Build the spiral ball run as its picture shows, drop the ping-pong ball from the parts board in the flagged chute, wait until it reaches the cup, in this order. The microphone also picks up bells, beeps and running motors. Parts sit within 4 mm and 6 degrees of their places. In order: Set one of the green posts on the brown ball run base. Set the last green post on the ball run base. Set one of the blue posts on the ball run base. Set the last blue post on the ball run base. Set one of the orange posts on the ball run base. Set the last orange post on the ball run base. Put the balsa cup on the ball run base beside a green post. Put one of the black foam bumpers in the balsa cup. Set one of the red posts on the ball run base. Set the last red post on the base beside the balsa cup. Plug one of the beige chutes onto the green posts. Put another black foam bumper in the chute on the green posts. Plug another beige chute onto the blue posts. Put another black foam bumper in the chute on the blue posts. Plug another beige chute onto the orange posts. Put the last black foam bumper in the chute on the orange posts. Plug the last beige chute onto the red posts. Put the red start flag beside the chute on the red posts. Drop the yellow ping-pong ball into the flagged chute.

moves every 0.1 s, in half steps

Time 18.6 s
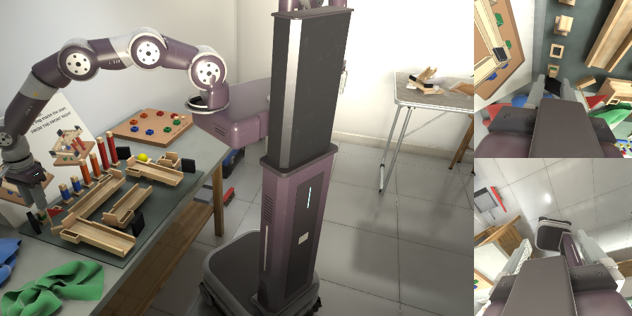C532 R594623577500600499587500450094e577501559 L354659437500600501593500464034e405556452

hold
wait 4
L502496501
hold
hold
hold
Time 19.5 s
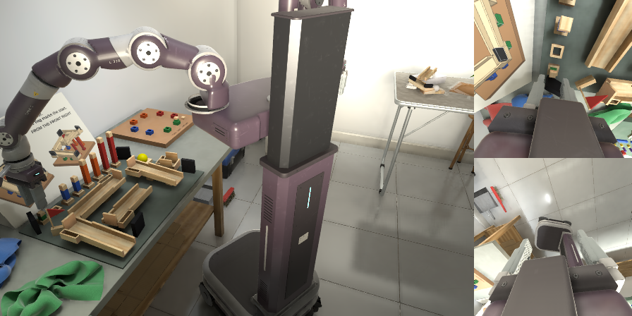C532 R594623577500600499587500450094e577501559 L354659437500600500593500464034e405555452

L502512501
L503528502
L503536502
L502536501
L500536500
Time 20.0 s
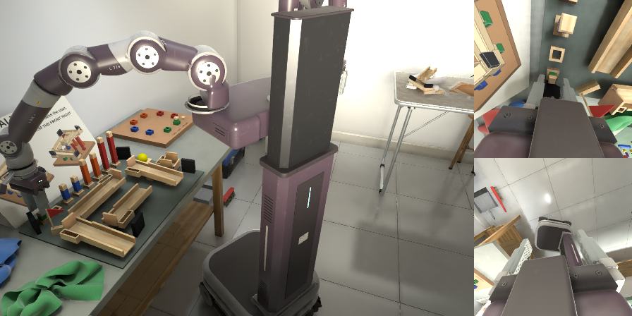C532 R594623577500600499587500450094e577501559 L355666437500600500593500464034e404561452

L500530500
L500518500
hold
hold
L502496501500500500466
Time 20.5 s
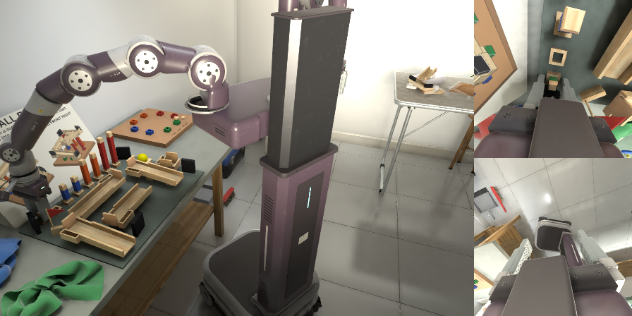C532 R594623577500600499587500450094e577501559 L354670437500600500593500464034e404565452

L502498501
hold
hold
L500494500
L502474501
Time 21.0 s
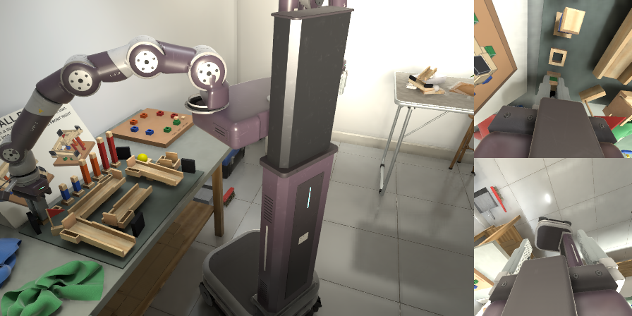C532 R594623577500600499587500450094e577501559 L354670437500600500593500464015e404565452

L502448501
L503418502
L509402509
L520412537
L534434569
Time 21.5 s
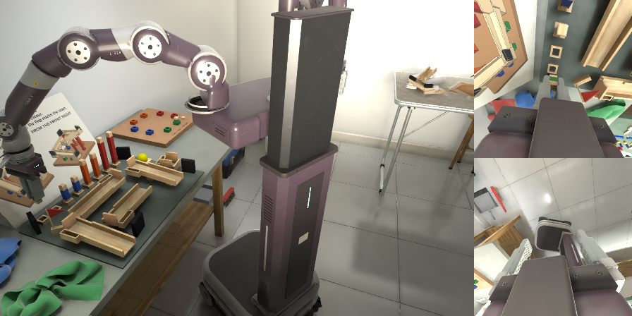C532 R594623577500600499587500450094e577501559 L356651440499600500593501464015e407547454

L541452589
L547460596
L548464597
L548466597
L548466597501502498500
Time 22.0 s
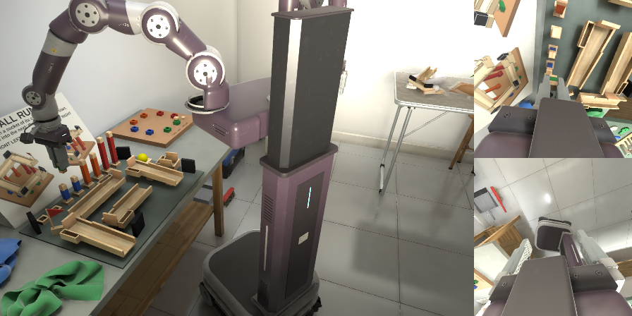C532 R594623577500600499587500450094e577501559 L367640464500600499593500464015e413530468

L548466597
L547466598
L549466600
L548466597
L548470597
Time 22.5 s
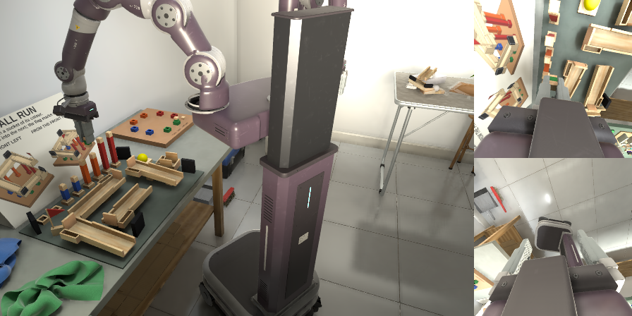C532 R594623577500600499587500450094e577501559 L379631489499600499593500463015e422518483

L549478600
L549488600503500500500
L548498601
L550508601
L547520598
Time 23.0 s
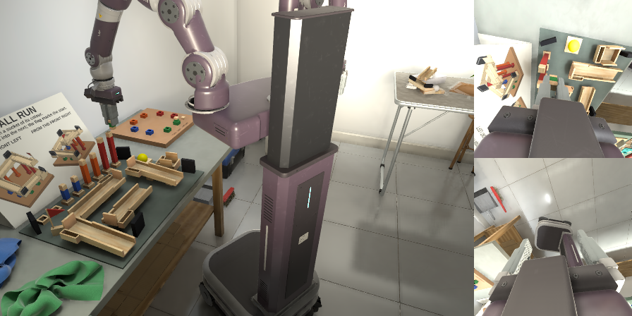C532 R594623577500600499587500450094e577501559 L392629515499600499593500463015e430515497

L546532597
L545540595
L545542595
L543542593503502500500
L546542593
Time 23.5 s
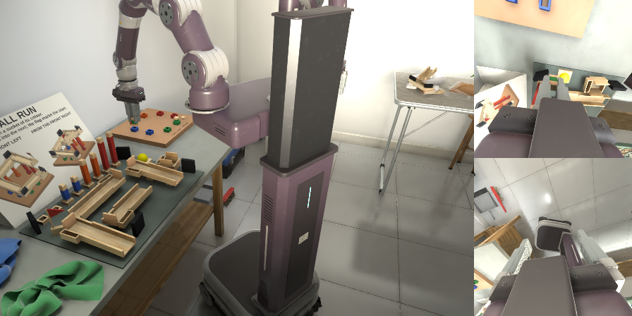C532 R594623577500600499587500450094e577501559 L404639539500600499593500463015e433523514

L546542593
L545542595
L543542593
L545544592
L546544590
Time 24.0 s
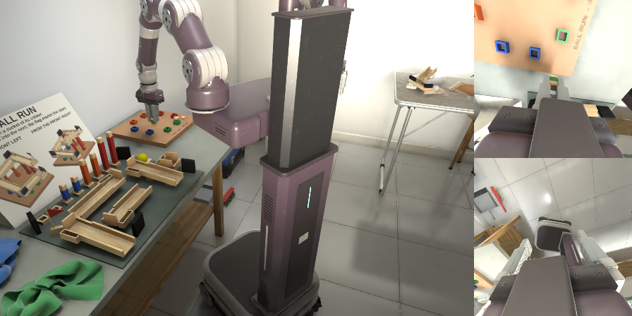C532 R594623578500600499587500450094e577501559 L415651563500600498593500462015e439536530

L543542588
L534536569
L525530548
L512518524
L505506506503500500500
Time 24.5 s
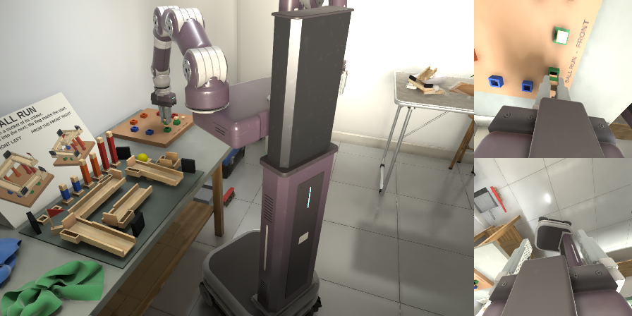C532 R595623578500600499587500450094e577501559 L423659579500600499593500462015e444548539

hold
hold
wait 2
L500500497
L498500496
hold
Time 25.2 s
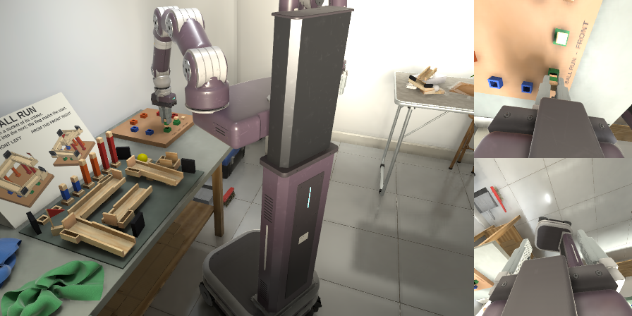C532 R595623578500600499587500450094e577501559 L423660579500600500593500462015e444548539

hold
hold
L501500498
L501502498
L501506498
L501508498
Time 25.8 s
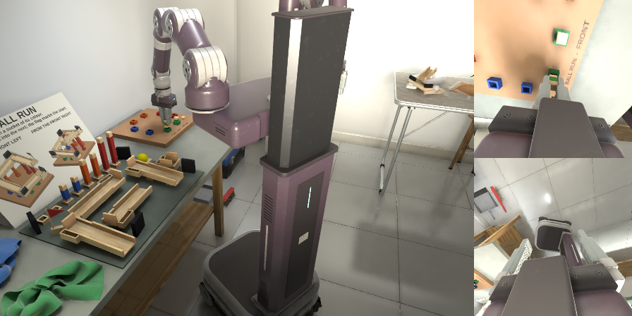C532 R595623578500600499587500450094e577501559 L423661579500600500593500462015e444549539

L501510498
L500510497
L500510497
L498512499
L500510500
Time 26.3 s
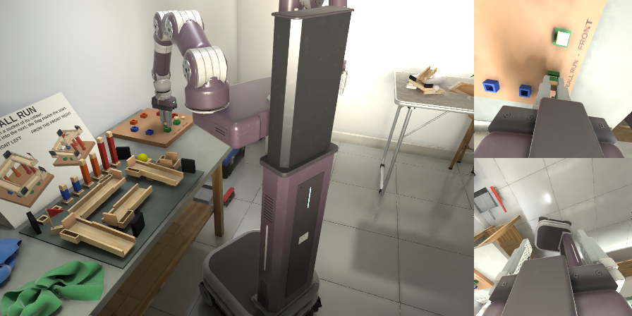C532 R595623578500600499587500450094e577501559 L423664579500600500593500462015e444551540

L501510498
L501510498
L501508498
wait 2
L500498497
hold
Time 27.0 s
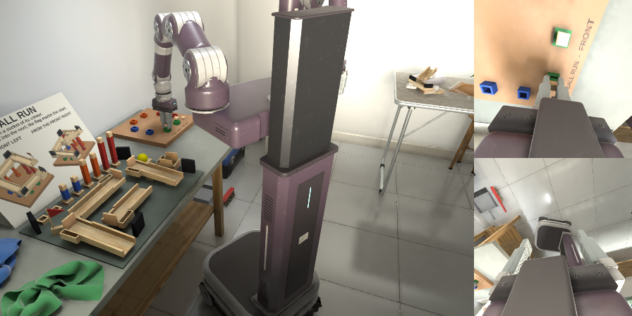C532 R595623577500600499587500450094e577501559 L423665579500600500593500462015e443553540

hold
hold
L501500498500500500515
L500500500
L500502500
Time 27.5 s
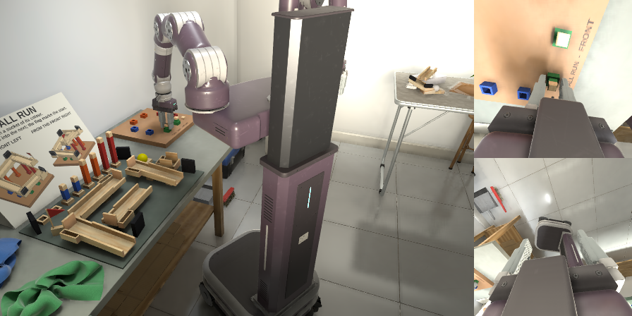C532 R595623578500600499587500450094e577501559 L423666579500600500593500462030e443553540

hold
L500496497
L500476497
L497452493
L488436472
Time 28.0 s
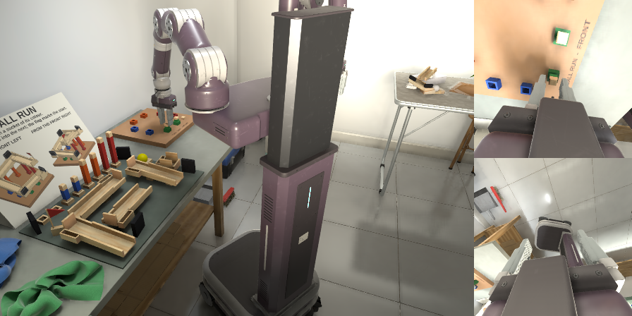C532 R595623578500600499587500450094e577501559 L423660578500600500593500462030e444549539

L474432444
L462442420
L454456407
L451464400
L450464399498500499504
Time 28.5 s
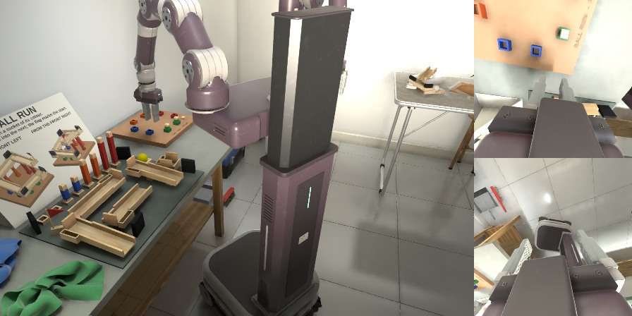C532 R594623578500600499587500450094e577501559 L412647557500600501593500462030e438533527

L450464399
L451464400
L452466399
L451464398
L450466399
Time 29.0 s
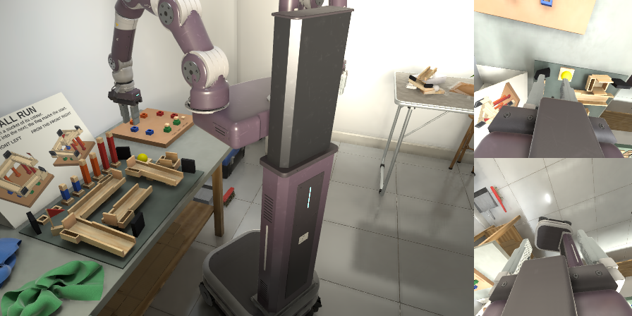C532 R594623577500600499587500450094e577501559 L399638532500600501593500462034e431523510

L450468399
L450476399
L448484398497498500500
L448492395
L449498396
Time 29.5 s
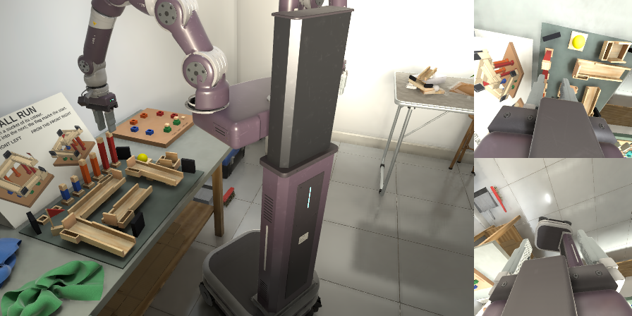C532 R594623577499600499587500450094e577501559 L386633506501600501593500463034e425519493

L449510396
L449522396
L450530399
L452536403
L454550410
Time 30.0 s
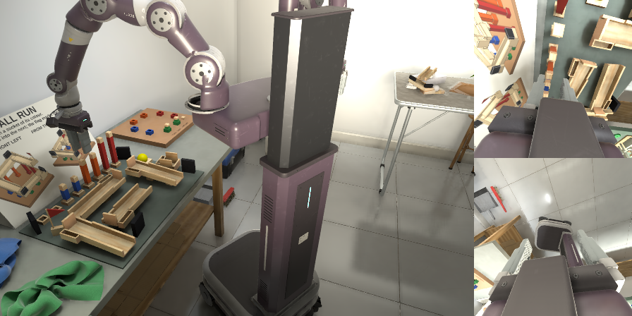C532 R594623577499600499587500450094e577501559 L373640480501600501593499463034e416526479

L459562421
L473564446
L486556472
L495534489
L498512496
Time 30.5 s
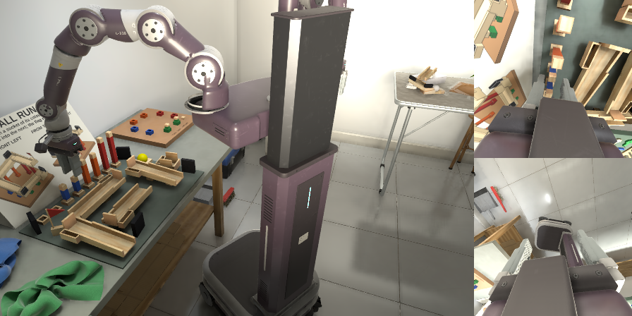C532 R594623577500600499587500450094e577501559 L367654471501600500593500463034e409539472

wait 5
L502500501
hold
hold
hold
L500510500
